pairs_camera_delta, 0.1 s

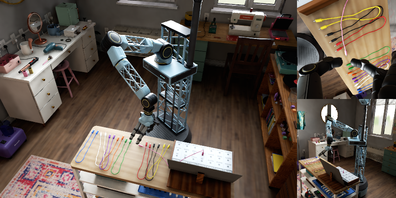R -14 242 1671, -7 83 55, -66 37 -65, 20, tips 0 -22 158, 30 124 157, 0 21 160, -30 124 157. Base. Camera 1410, 0 -77 -63

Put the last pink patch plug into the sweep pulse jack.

position x=-25 y=+37 z=+40 rotation rx=-0.3 ry=-5.4 rz=-3.7 grip=-1 thumb thumb_x=+0 thumb_y=+0 thumb_z=+0 index index_x=+0 index_y=+0 index_z=+0 middle middle_x=+0 middle_y=+0 middle_z=+0 ring ring_x=+0 ring_y=+0 ring_z=+0 | base forward=+0 left=+0 turn_left=+0.0
